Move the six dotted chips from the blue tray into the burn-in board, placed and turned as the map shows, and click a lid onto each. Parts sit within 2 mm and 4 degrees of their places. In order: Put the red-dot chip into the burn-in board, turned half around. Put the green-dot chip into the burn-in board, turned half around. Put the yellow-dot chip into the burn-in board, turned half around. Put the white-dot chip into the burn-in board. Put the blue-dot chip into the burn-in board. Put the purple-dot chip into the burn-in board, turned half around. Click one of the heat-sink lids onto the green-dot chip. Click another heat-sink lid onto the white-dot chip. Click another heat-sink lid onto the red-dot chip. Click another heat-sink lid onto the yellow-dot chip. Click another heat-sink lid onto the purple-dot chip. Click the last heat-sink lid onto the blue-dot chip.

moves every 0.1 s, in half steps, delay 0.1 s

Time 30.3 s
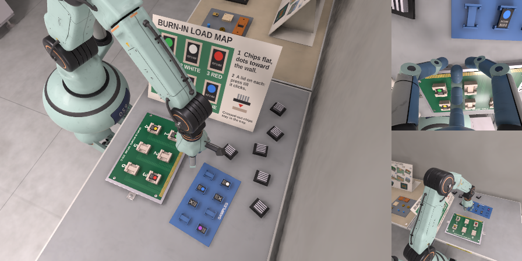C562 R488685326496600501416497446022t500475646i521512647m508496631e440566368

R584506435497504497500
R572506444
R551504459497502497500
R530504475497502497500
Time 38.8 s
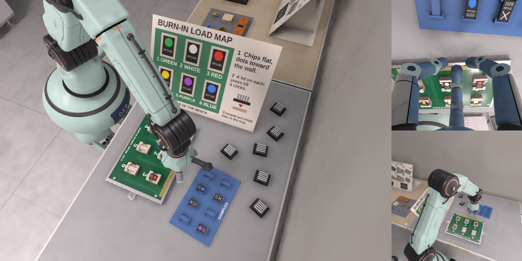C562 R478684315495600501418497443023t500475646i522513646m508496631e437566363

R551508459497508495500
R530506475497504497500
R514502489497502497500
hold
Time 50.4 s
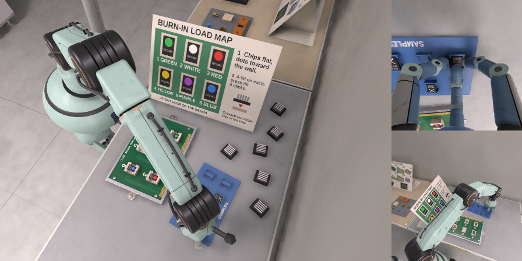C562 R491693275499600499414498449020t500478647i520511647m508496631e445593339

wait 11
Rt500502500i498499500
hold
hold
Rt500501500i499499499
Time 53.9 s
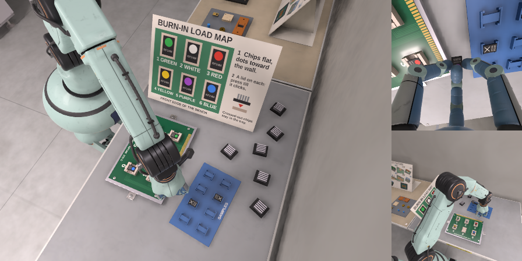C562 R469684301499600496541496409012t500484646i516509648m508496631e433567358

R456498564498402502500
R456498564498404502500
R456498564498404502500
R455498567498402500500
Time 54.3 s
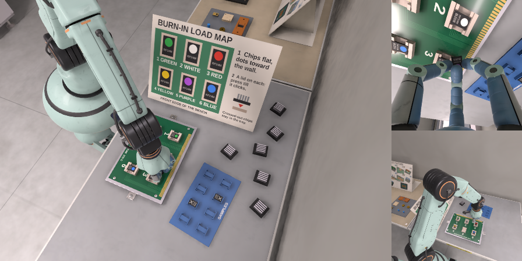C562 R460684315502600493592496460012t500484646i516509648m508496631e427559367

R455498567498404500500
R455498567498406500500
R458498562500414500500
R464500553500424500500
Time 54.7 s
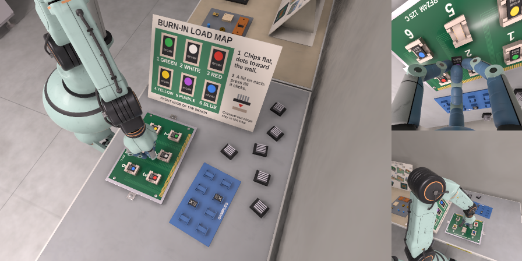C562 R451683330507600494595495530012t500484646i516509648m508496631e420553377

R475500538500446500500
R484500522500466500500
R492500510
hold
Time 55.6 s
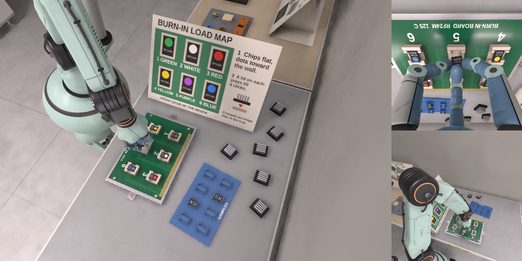C562 R446684337509600498579494560012t500484646i516509648m508496631e416551382

R499518496505508497500
R500512498
R500508500
hold
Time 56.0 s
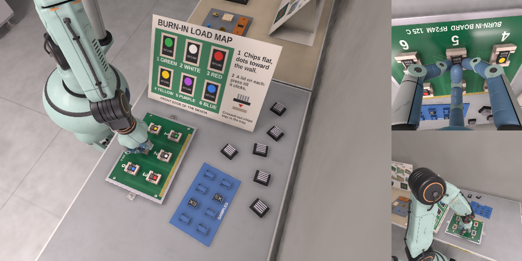C562 R446688336512599502582489556012t500484646i516509648m508496631e418553377

R500502502
R500502500
hold
hold
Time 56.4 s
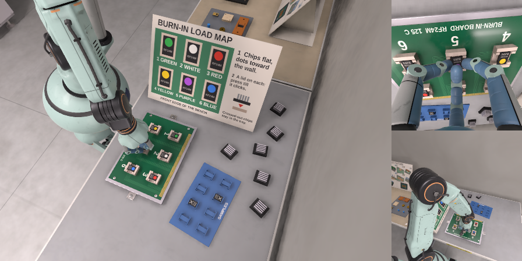C562 R446689337512599502582489556012t500484646i516509648m508496631e419553376

hold
Rt500497499i503501500
hold
Rt500497500i503502500
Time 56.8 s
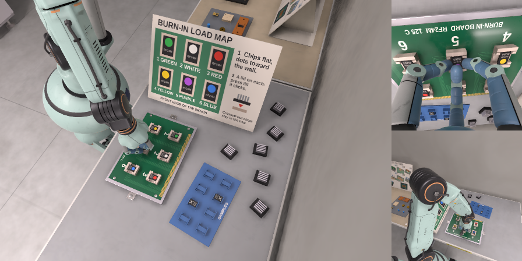C562 R446689336512599502582489556014t500483645i517509648m508496631e419553376

Rt500496500
Rt500495500i502502499
Rt500494501i502502500
Rt500493501i502502499
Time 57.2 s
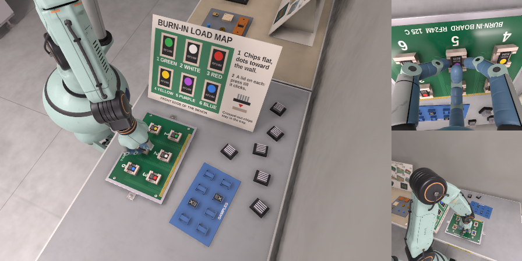C562 R446689336512599502582489556020t500478645i520511647m508496631e419553376

Rt500493501i502502499
Rt500493501i503501500
Rt500494501i503501500
Ri503502500
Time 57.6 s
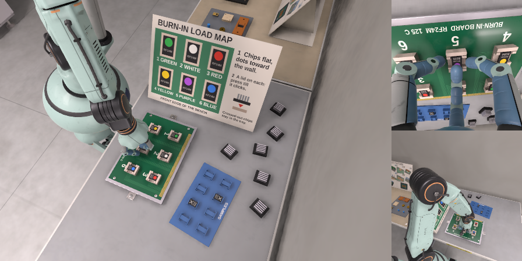C562 R446689336512599502582489556027t500469646i522513647m508496631e419553376

Rt500498500i503502500
R500498500i503502500
R502484500i504502500
R510472500
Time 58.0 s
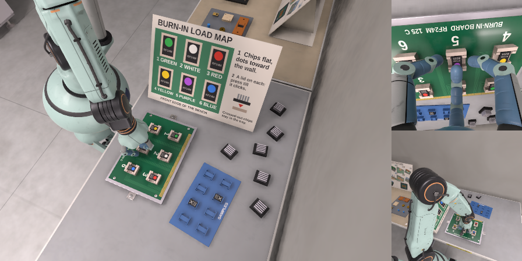C562 R446689336512599502582489556032t500466647i525515647m508496631e419553376

R545470501500506502500i503502500
R582478499501510504500i502501500
R605488496501512504500
R612498497501512504500
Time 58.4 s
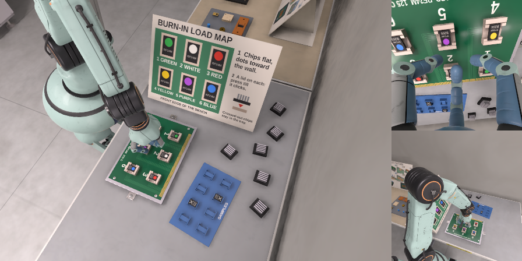C562 R458683336509600501585491552034t500466647i529517647m508496631e419552379

R614502496501514504500
R612504497500514502500
R612504499500512502500
R612504499501512504500
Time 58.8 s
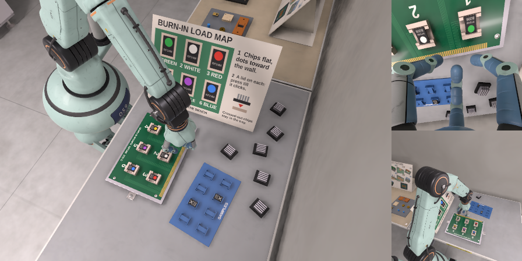C562 R480683335506600501590494544035t500466647i529517647m508496631e431558375

R612506497501514504500
R610506497500514502500
R600504497500512502500
R584504499500510502500
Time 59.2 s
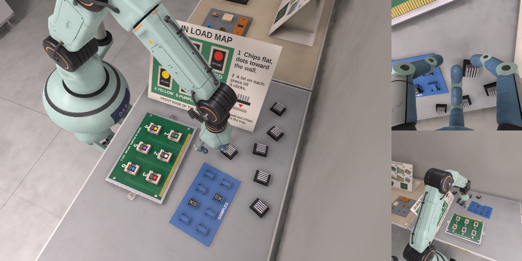C562 R504684334502600501594497534035t500466647i529517647m508496631e445568371

R561504499
R536502498500504500500
R516500499
hold
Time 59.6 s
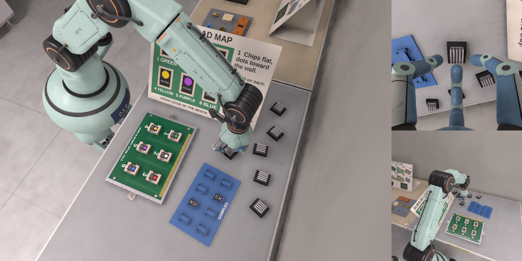C562 R519684334500600501596499529035t500466647i529517647m508496631e454576369

hold
hold
R500516498
R500532498
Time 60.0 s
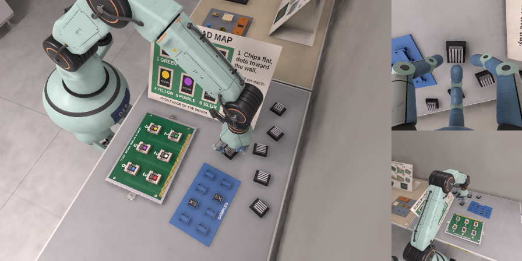C562 R519684334501600501596499529035t500466647i529517647m508496631e454577369

R502534498
R502524498
R500514500
R500508500
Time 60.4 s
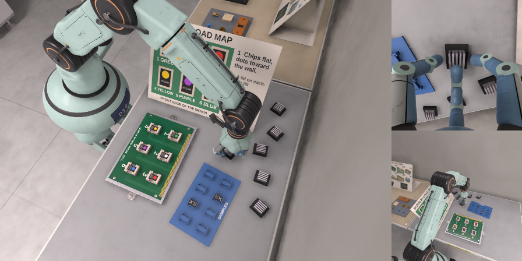C562 R519691333501600501596499529035t500466647i529517647m508496631e456580368

hold
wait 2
Rt500503501i498499501
hold
Rt500504501i498499501
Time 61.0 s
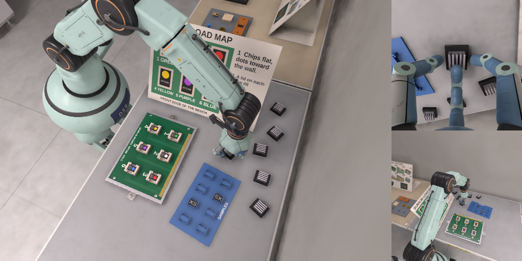C562 R519692333501600501596499529033t500468647i529517647m508496631e456580368

Rt500505500i497498500
Rt500506500i496498500
Rt500506500i496498500
Rt500506499i496498500
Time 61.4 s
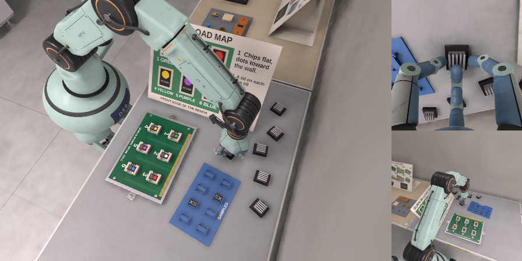C562 R519692333501600501596499529026t500474648i525515648m508496631e456580368

Ri496497499
Ri496497499
Ri496497499
Rt500501500i496498499
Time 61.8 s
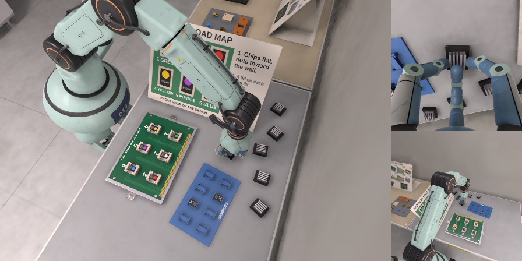C562 R519692333501600501596499529021t500478647i521512647m508496631e456580368

Rt500502500i496498499
R498498500t500504499i496497499
R498484500t500505498i496497499
R492468502500498500500t500505498i496496499
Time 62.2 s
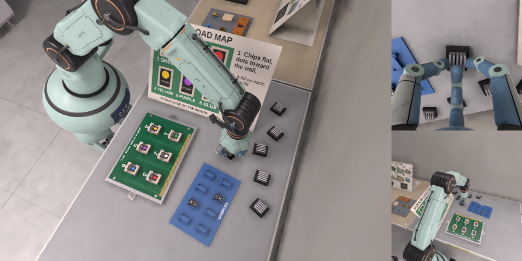C562 R519691333501600501596499529019t500478647i519512647m508496631e456580368

R462458512500490500500i496494498
R425458522500484500500
R404466529500480500500
R394478531500476500500
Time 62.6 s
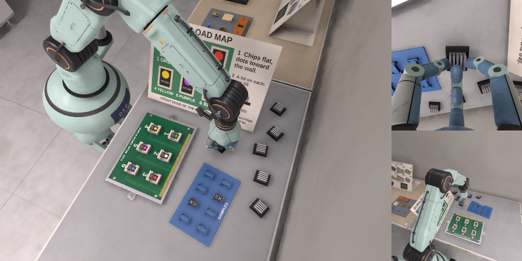C562 R510683336501600501594498535019t500480647i520512648m508496631e449571371

R390486531500474502500
R390490531500474502500
R398490530500478502500
R414492526500482502500
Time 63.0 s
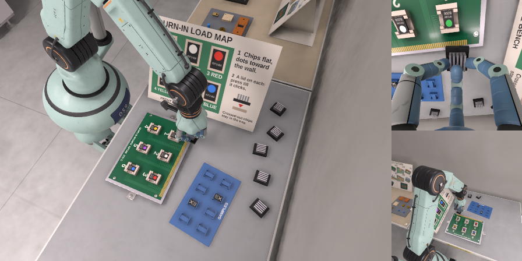C562 R484680344502600501584498554019t500480647i520512648m508496631e434558378

R441494519500486502500
R464496512503492503500
R482498504500496502500
R496500499500498502500
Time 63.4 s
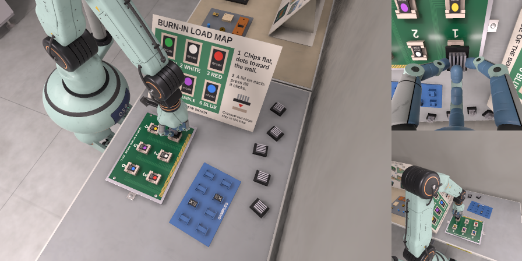C562 R473678348501600502579498561019t500480647i520512648m508496631e425553383

R500500500
hold
R500502500
R500512498502500500500
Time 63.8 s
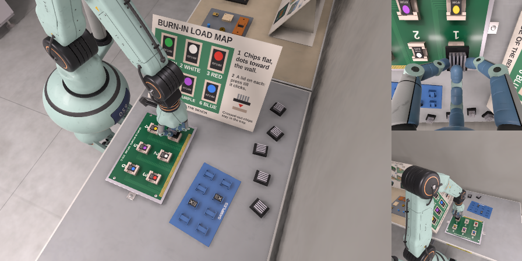C562 R472679348500600502579499561019t500480647i520512648m508496631e425553383

R500524498
R500528498502500500500
R500524498
R500518500502500500500
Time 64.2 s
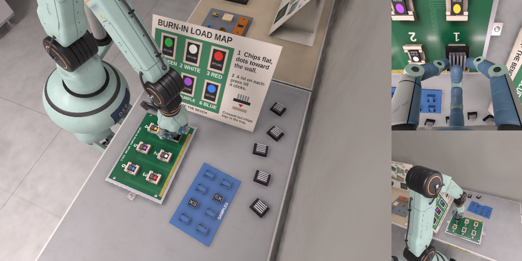C562 R472683347501600503579497562019t500480647i520512648m508496631e427555381

R500514500
R500514500
R500514500
R500514502
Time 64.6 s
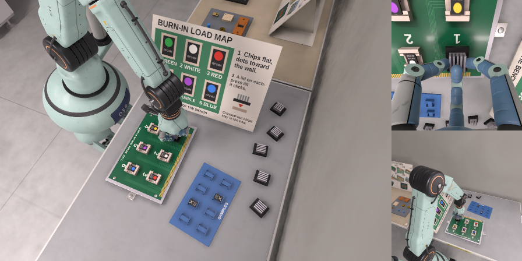C562 R472687347501600504579497561018t500480646i519512647m508496631e429556379

R500516502t500499501i498497499
Rt500499501
hold
R500508502
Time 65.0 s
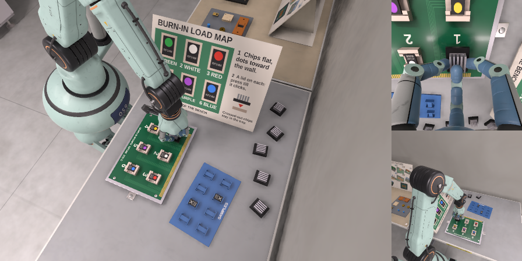C562 R472687347501600504579497562018t500480646i519512647m508496631e430557378

R500500502
R498496500
R498492500500500498500
hold
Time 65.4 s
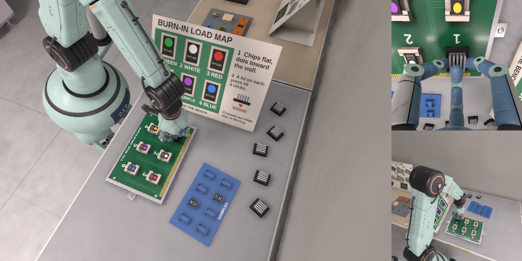C562 R472686347501600504579497561020t500478647i520512647m508496631e430556379

R500496500i498497499
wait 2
Rt500497499i502502500
hold
Rt500497499i502501499
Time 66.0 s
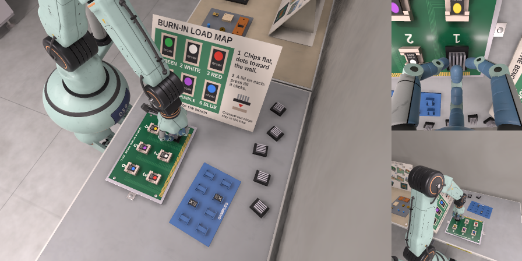C562 R472686347501600503579497562021t500477647i521513647m508496631e429556379

Rt500495500i503501500
Rt500495500i503501499
Rt500494501i503501500
Rt500494500i503501500
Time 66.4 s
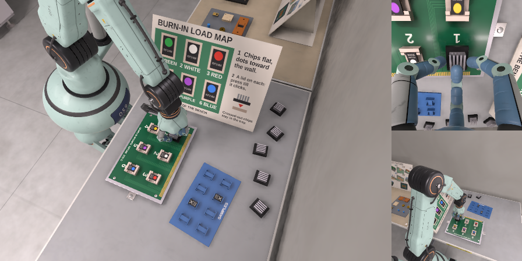C562 R472686347501600504579497562026t500472646i523514647m508496631e429556379

Ri504502500
hold
Ri504502500
hold
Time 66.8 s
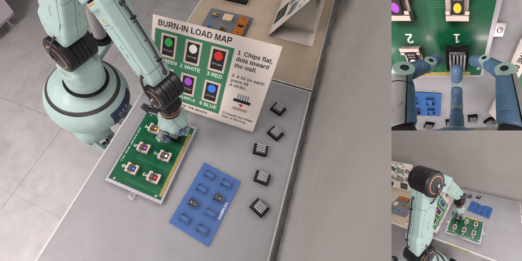C562 R472686347501600504579497562033t500466647i527516647m508496631e429556379

hold
R502484500
R510470500
R544470495500498500500
R583480488500496500500
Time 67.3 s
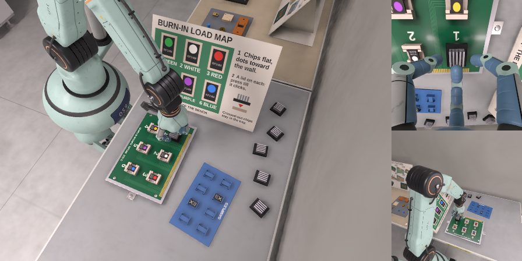C562 R473682347502600503579497562035t500466647i529517647m508496631e427555381

R607494484500494500500
R611504485
R614508486500496500500
R614510486498494500500
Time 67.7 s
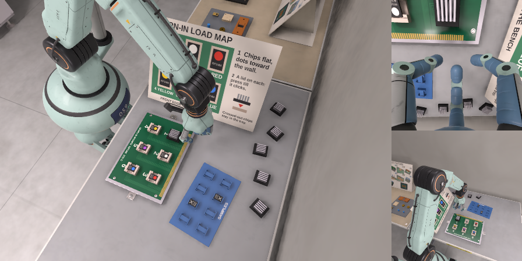C562 R494680344501600503577497564035t500466647i529517647m508496631e438561377

R613512484498494498500
R613512484500496498500
R611510485500496498500
R611510485498496498500
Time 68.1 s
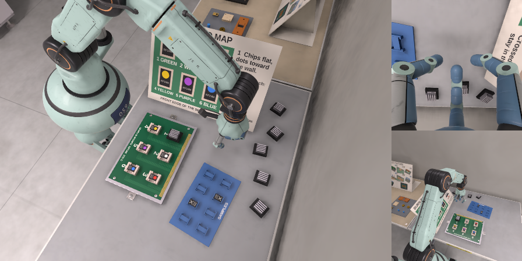C562 R519682340500600503574498567035t500466647i529517647m508496631e453574372

R603510486498496498500
R587510488499496496500
R560506491
R538504494500498498500
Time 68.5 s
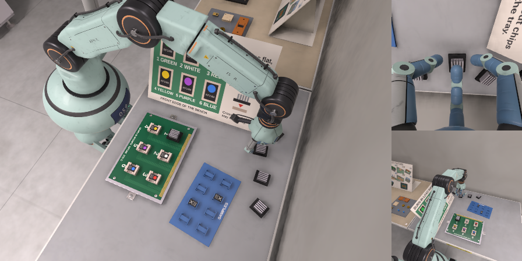C562 R541684337500600502572499569035t500466647i529517647m508496631e466592369

R518502496
hold
hold
hold
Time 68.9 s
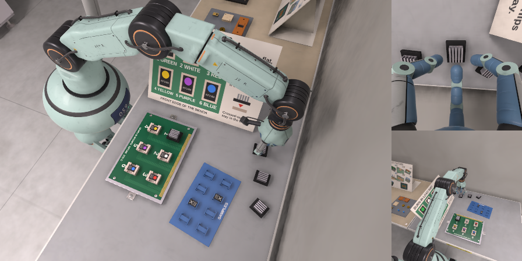C562 R546684336500600502571499570035t500466647i529517647m508496631e469598368

R500516500
R502532498
R502532498
R500524500
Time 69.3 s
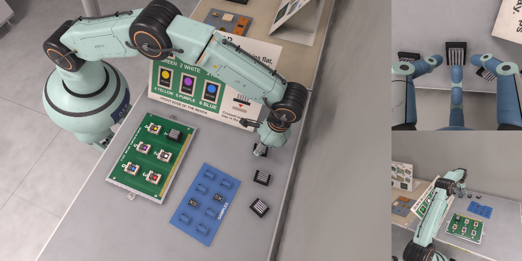C562 R546688336500600502571498570035t500466647i529517647m508496631e470599368

R500514500
R500508500
hold
hold
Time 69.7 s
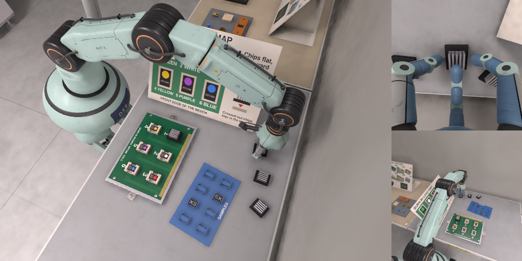C562 R546691336500600502571498570035t500466647i529517647m508496631e471601367

hold
Rt500503502i498498501
hold
Rt500504501i498499501
Rt500507499i496498500
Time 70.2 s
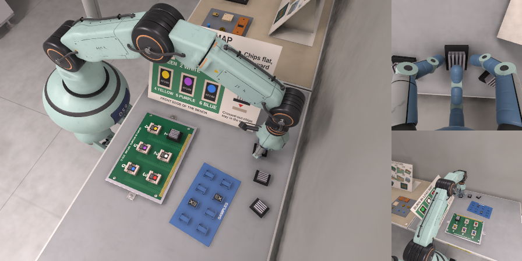C562 R546692336500600502571498570033t500468648i528516648m508496631e471601367

Rt500507499i496498500
Rt500507499i496498500
Rt500505499i496498499
Ri496498499
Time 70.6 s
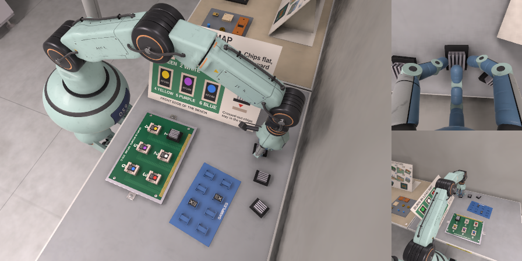C562 R546692336500600502571498570024t500476647i524514648m508496631e470601367

Ri496498500
Rt500501500i496498500
Rt500502500
Rt500503500i495497499
